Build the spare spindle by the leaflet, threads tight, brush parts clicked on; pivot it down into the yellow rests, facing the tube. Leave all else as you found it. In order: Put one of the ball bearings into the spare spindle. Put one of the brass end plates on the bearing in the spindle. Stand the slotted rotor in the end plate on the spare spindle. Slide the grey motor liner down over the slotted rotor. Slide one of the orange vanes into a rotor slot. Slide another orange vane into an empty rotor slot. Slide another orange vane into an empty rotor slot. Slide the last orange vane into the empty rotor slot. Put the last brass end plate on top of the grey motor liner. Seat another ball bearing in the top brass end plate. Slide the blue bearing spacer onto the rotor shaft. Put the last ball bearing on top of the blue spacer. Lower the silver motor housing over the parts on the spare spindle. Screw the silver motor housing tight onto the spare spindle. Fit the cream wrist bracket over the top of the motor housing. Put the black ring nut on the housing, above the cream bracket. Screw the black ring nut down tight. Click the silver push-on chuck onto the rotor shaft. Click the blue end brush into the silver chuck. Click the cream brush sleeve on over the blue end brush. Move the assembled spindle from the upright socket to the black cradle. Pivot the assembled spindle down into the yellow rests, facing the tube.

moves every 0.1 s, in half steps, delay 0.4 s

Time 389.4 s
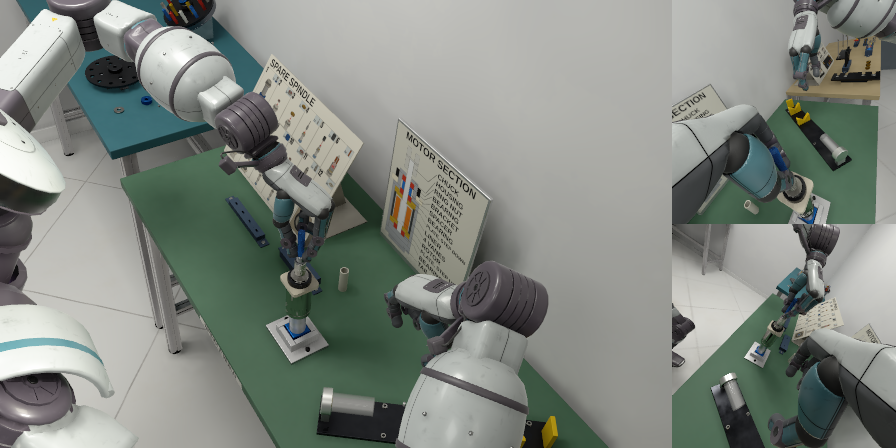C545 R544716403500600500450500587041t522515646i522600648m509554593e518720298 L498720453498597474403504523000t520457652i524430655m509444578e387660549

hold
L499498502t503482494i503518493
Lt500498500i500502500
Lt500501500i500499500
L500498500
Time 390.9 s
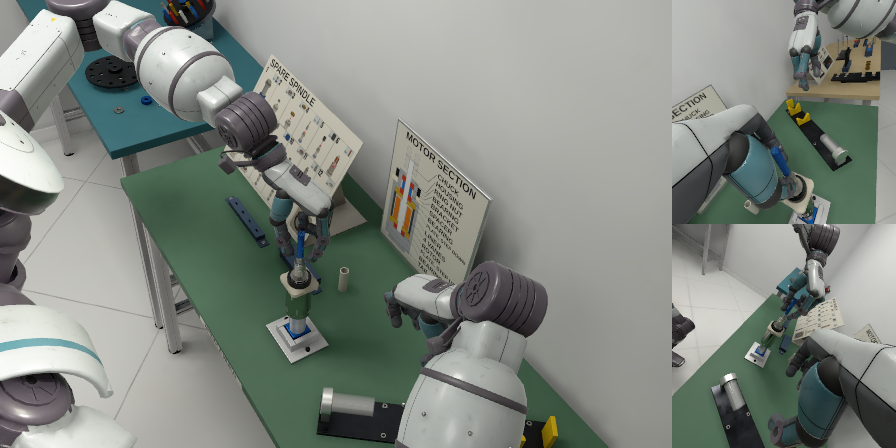C545 R543715403500600500450500587041t522515646i522600648m509554593e518720298 L498720453498597474403504523014t521467653i523419655m509445583e386660549

hold
Lm500500502
L500492500
L500476500
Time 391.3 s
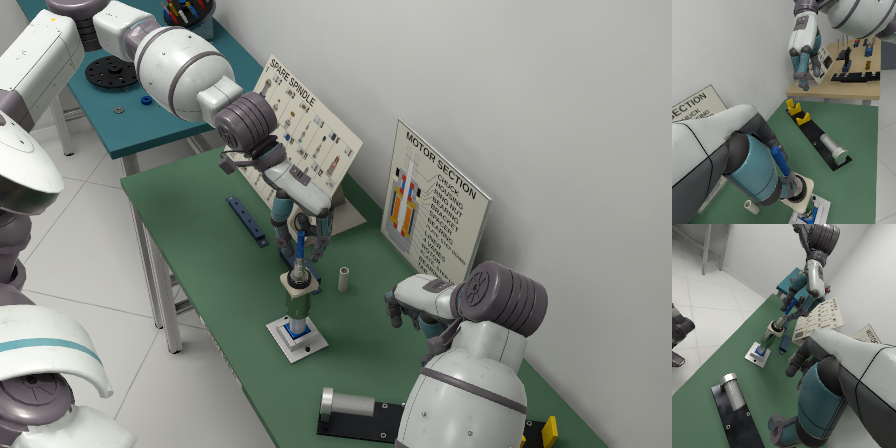C545 R543715403500600500450500587041t522515646i522600648m509554593e518720298 L498720453498597474403504523013t521465653i523418655m509444589e386660549

L500454500m500501501
L500432500m500501501e494468495
L500422500e496462492
L500426500e495466493
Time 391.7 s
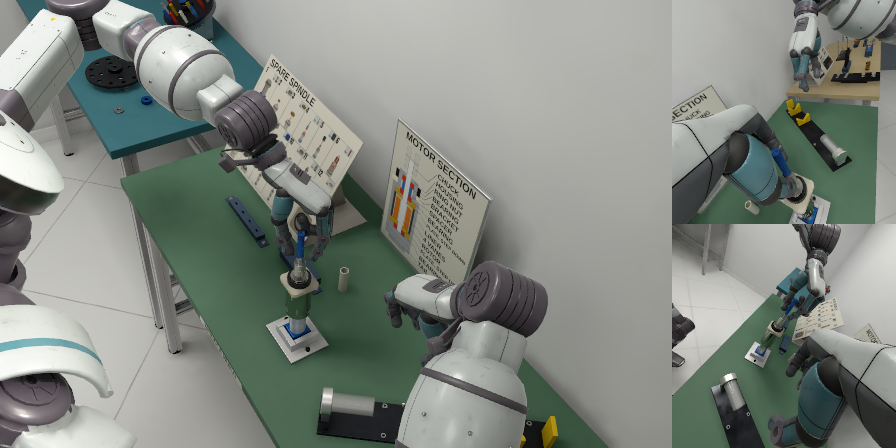C545 R543716403500600500450500587041t522515646i522600648m509554593e518720298 L498718453498597474403504523013t521465653i523419655m509445592e386660549

L500438500e498474493
L502454501e498482496
L503468500e500486497
L500486500
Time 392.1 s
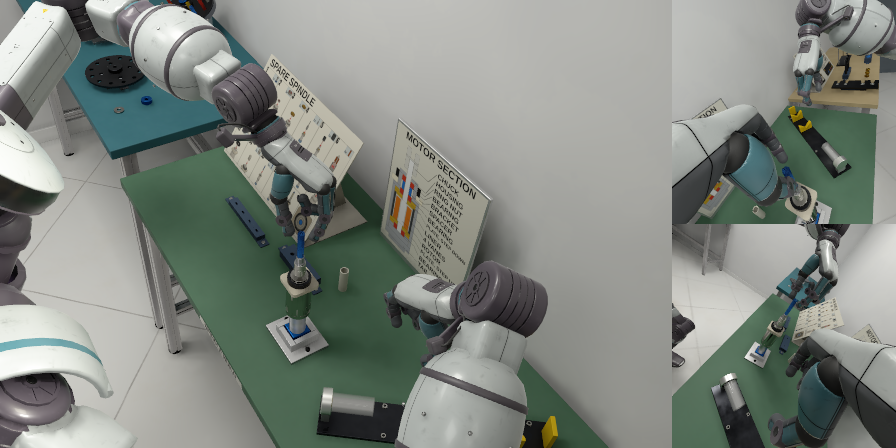C545 R543715403500600500450500587041t522515646i522600648m509554593e518720298 L498704453498597475403504523012t521465653i523419655m509446593e385654549

hold
hold
hold
Lt500501500i500498500m500500501
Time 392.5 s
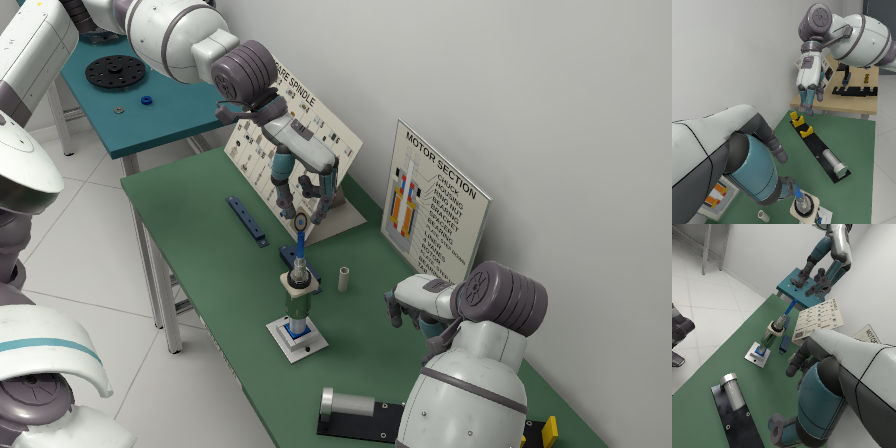C545 R543715403500600500450500587041t522515646i522600648m509554593e518720298 L498695453498597475403504523012t521465653i523419655m509446593e385649548

Lt500510502i500487502m499499510
Lt500527502i501475502m498491535
Lt500540500i505463501m497459556
Lt501535498i509465497m500436549
Lt501525496i507477496m502441526
Lt500512497i506490497m503466505
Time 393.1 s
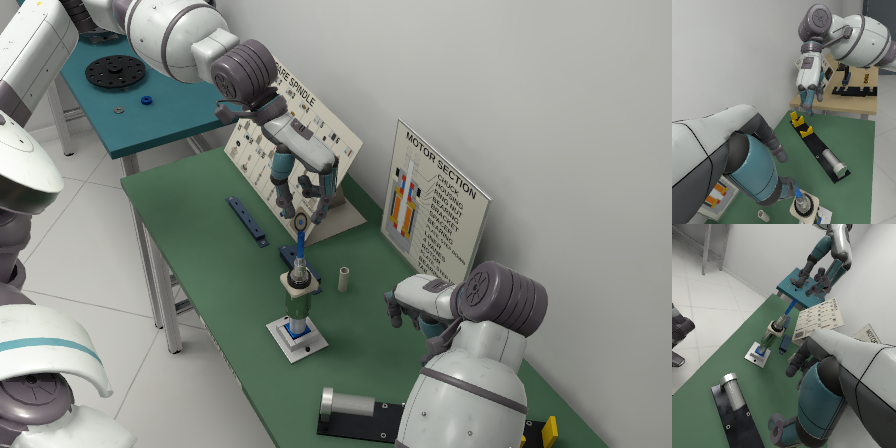C545 R543715403500600500450500587041t522515646i522600648m509554593e518720298 L498695453498597475403504523016t521467654i523415656m509446595e384649548

Lm502481499
hold
hold
L508512512t500497501i500500499m500507500
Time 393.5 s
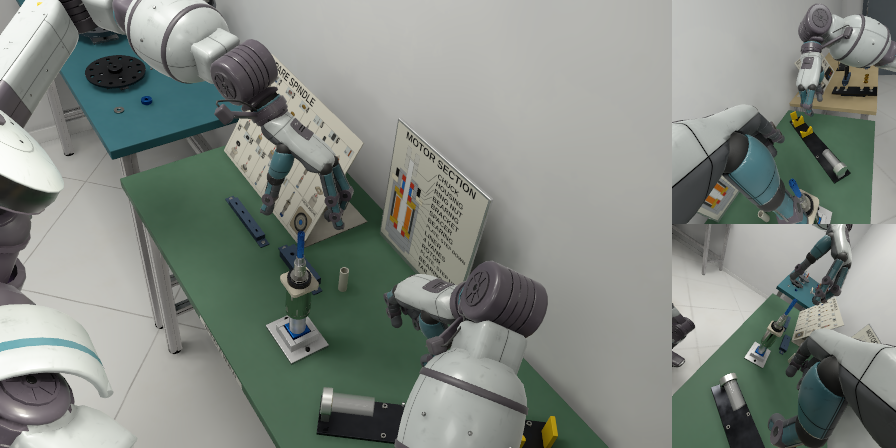C545 R543715403500600500450500587041t522515646i522600648m509554593e518720298 L498695453498597475403504523106t522508653i531375655m507388655e384649548

L517528527503500500500t500493501i500503499m500512500
L524550543506498499500t500490501i500506499m500513500
L532568555508498499500t500489500i501506498m500511500e503526505
L536586563511498499500t500490500i501507499m500510500e510532503
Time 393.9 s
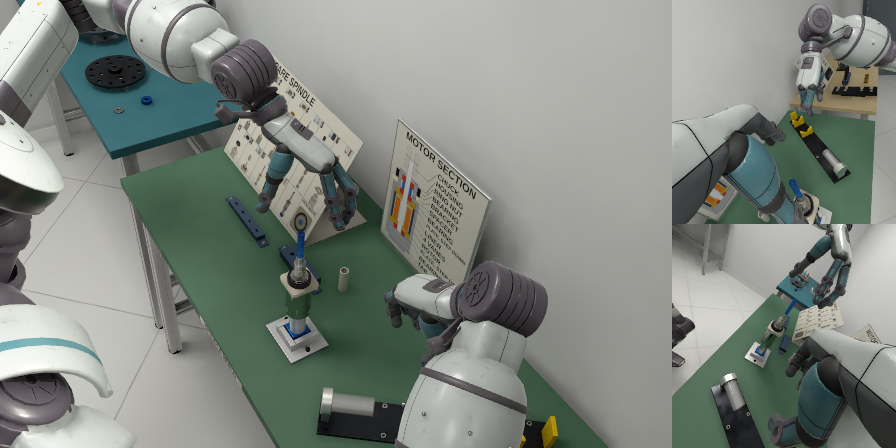C545 R543715403500600500450500587041t522515646i522600648m509554593e518719298 L498695454498597475403504523119t521514652i533375655m509370654e385650548

L537598565514498499500t500490500i500508500m500511500e513532503
L536608561517498498500t500489500i500510500m500511500e520534501
L534612556517498498500t500489500i500511500m500511500e523538501
L529614547517500498500t500488500i500511500m500511500e523538501
